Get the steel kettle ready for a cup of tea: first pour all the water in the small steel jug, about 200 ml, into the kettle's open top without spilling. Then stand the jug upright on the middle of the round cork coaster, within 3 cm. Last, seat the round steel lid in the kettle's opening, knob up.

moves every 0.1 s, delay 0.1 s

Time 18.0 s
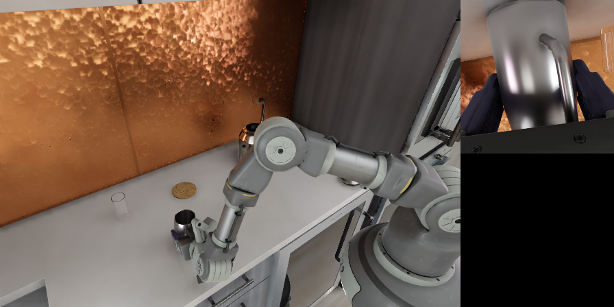C534 R465672396457538581412500453073e524575366

hold
hold
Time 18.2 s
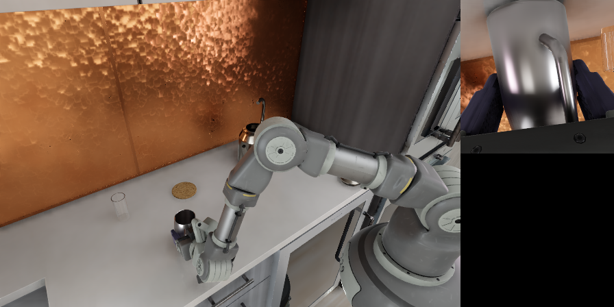C534 R465672396456538582412501453073e524575366

hold
R500490501
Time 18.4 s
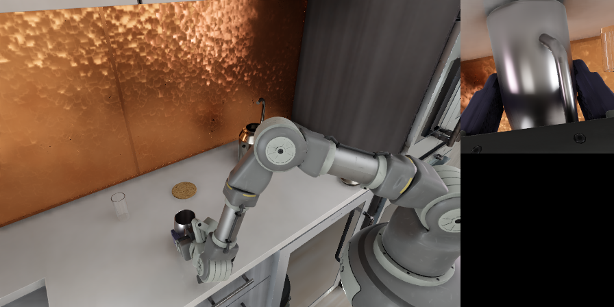C534 R465672396456538582412500453073e524575366

R501479503
R503465510499501501500
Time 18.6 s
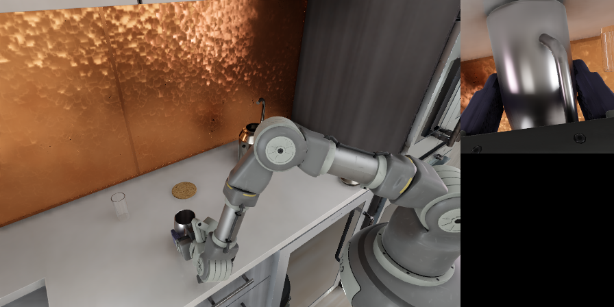C534 R465672396456538581412500453073e524575366

R508459520499501501500e517463515
R512461537499502503500e519465524
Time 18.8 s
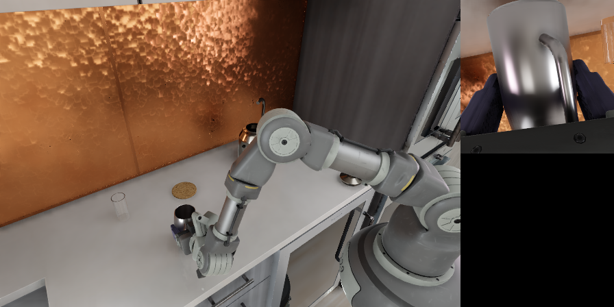C534 R466666397456539581412499453073e526570367

R517468552499503505500
R520475563499504506500
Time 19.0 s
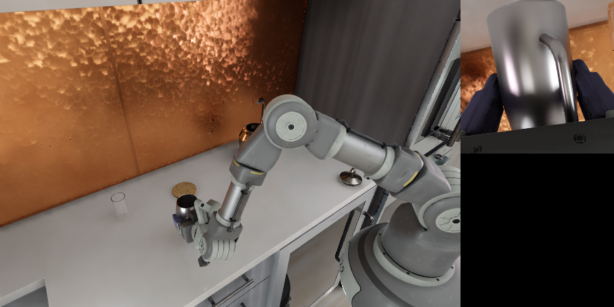C534 R468660403457539581411498454073e529564370

R522479567498504506500
R522481568498504505500
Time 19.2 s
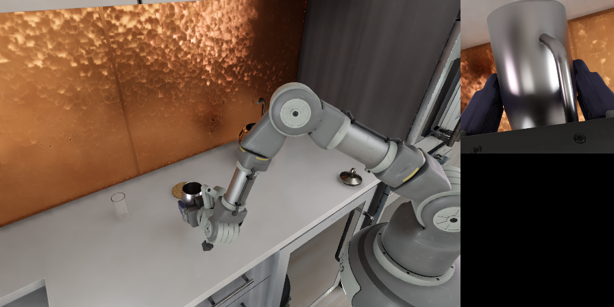C534 R471656413457538582411494456073e532560375

R523482569498505505500e523484535
R523483569498505505500
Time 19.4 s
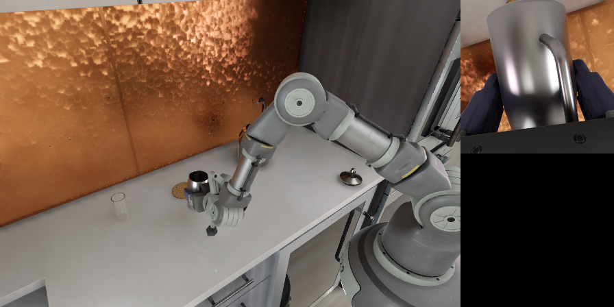C534 R474653424457538582410491458073e536556381

R523483570498505506500
R523482569499504506500
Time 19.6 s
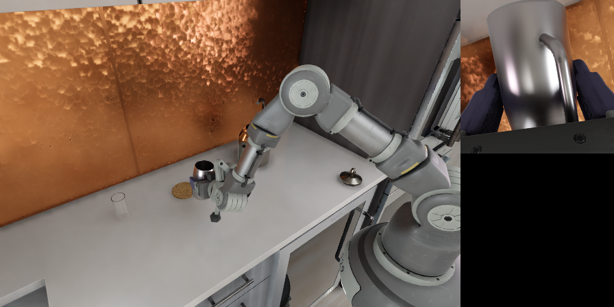C534 R479650438459538583409487461073e542553389

R523482569499504506500
R523482569498504506500
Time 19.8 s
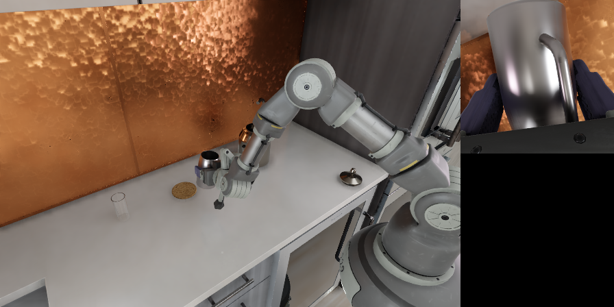C534 R481648447459537584409484462073e543552391

R522482569498504506500e527494530
R523481569498504506500e528495530
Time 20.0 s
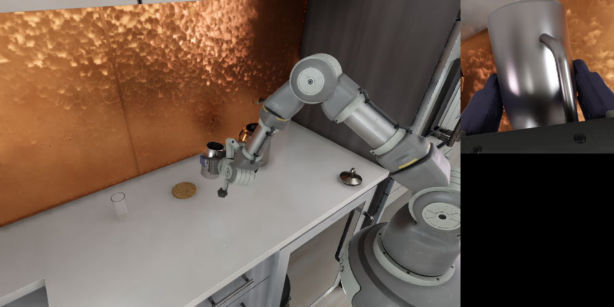C534 R485646458460537584408481465073e547551396

R523482569498504506500
R523482569498504506500
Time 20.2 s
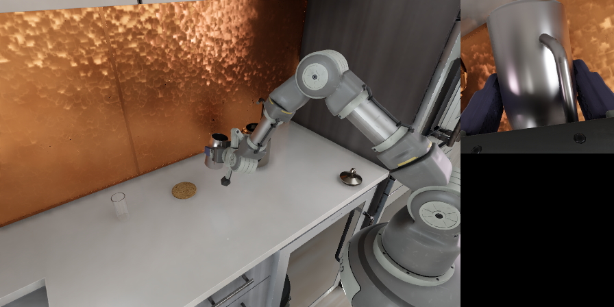C534 R488643469461537584408478467073e552550401

R523482568498504506500
R523483566498503507500
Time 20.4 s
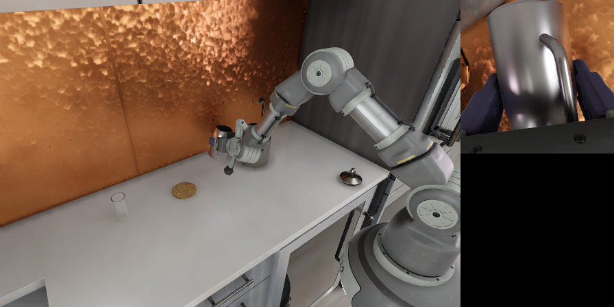C534 R492641480461537585408474469073e556550405

R524484563497502509500
R525486557495501513500
